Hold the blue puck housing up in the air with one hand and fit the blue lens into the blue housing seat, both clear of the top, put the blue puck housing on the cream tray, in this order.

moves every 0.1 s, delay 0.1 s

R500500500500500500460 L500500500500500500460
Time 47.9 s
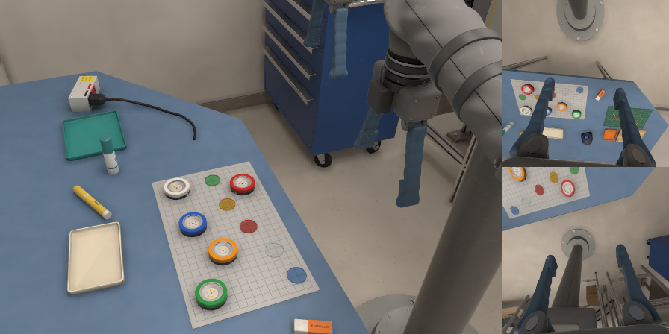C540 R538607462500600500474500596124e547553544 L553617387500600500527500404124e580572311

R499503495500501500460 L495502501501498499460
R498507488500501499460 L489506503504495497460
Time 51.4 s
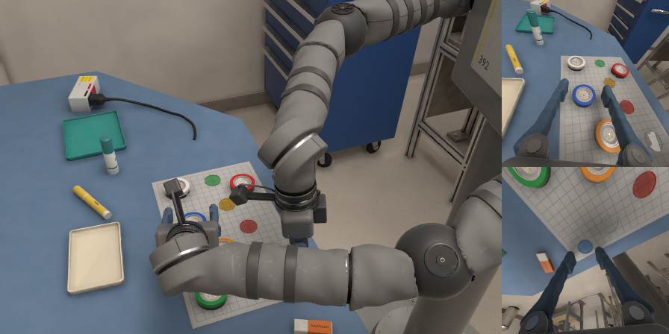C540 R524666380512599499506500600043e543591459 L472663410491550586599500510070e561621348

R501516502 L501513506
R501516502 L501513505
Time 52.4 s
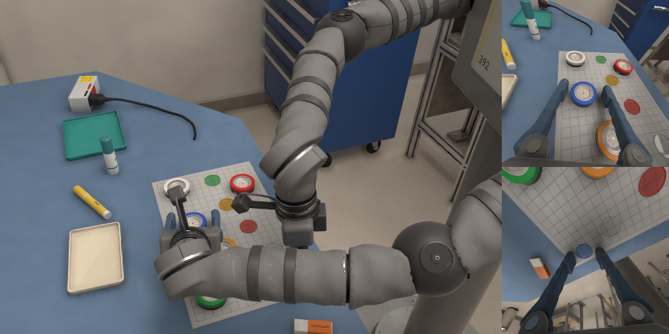C540 R525671381512599499506500600043e544594460 L473668412491550586599500510070e561623351

hold
L500501500500500500460
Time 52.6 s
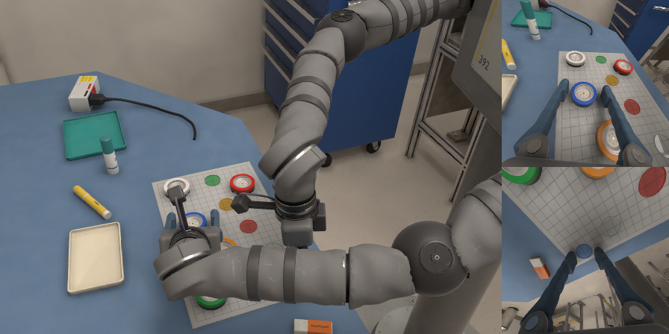C540 R525671381513599499506500600035e544594459 L473668412491550586599500510059e561623351

R500506500500500500497 L500501500500500500460
L500501500500500500490
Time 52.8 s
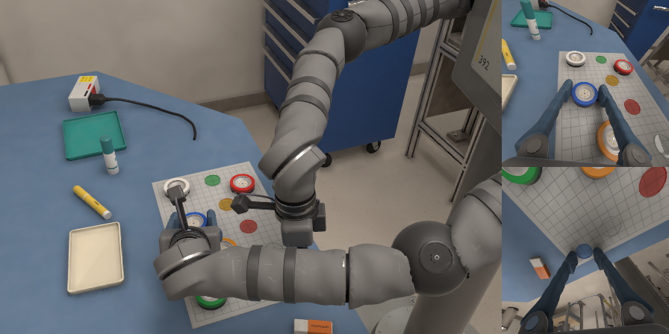C540 R525671381513599499506500600033e544594459 L473668412491550586599500510053e561623351

L500501500500500500490
R500506500500500500490 L500501500500500500490
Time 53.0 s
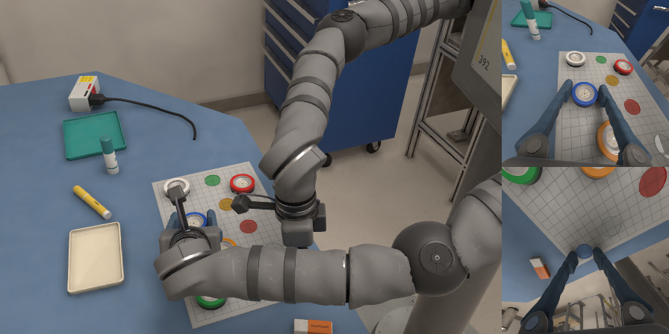C540 R525671381512599499506500600033e544594459 L473668412491550586599500510053e561623351

R500506500500500500490
R500506500500500499490
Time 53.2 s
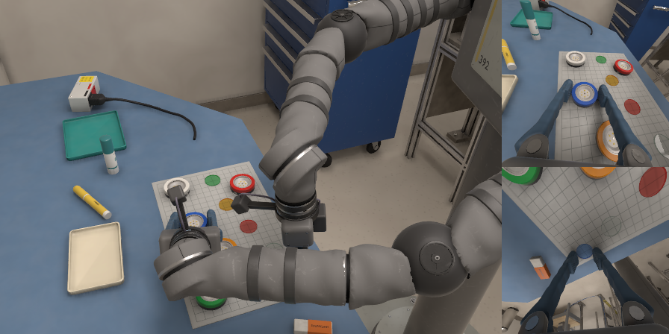C540 R525671381512599499506500600031e544594459 L473668412491550586599500510053e561623351

R500506500500500499490
R500504500500500499490 L500498500
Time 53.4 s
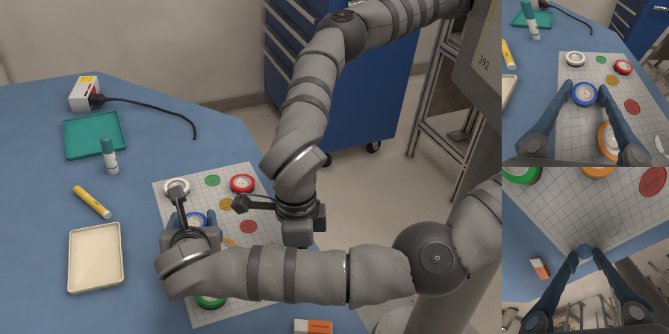C540 R525671381512599499507500600030e544594459 L473668412491550586599500510053e561623351

R500502501 L500493500
R500498501 L500485500
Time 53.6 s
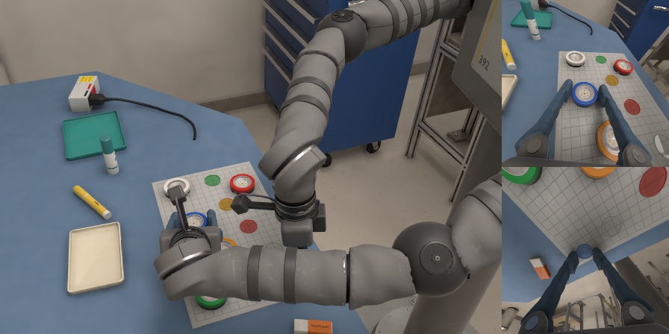C540 R525671381513599499507500600030e544594459 L473668412491550586599500510053e561623350

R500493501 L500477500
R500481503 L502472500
